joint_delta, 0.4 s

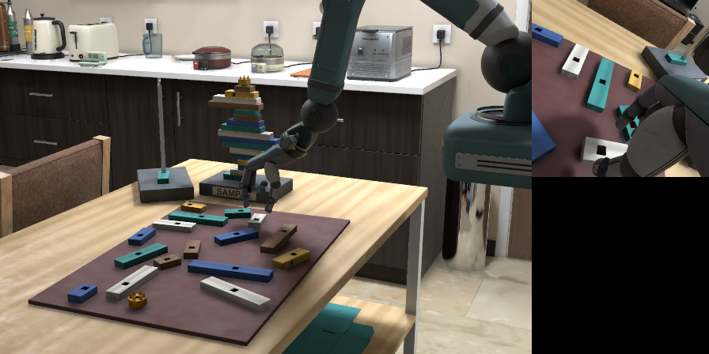R joints -8 43 125 -28 22, 547 92 56, 4 23 -97, 99 -16 0, 27, tips 15 18 125, 15 76 125, 6 43 74. Torso joints 688. Base. Camera -113 1376 526, 43 -86 -27, -90 -44 -1

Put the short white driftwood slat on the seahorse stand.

R492523489488498500t500500500i500500500m500500500 B500500500
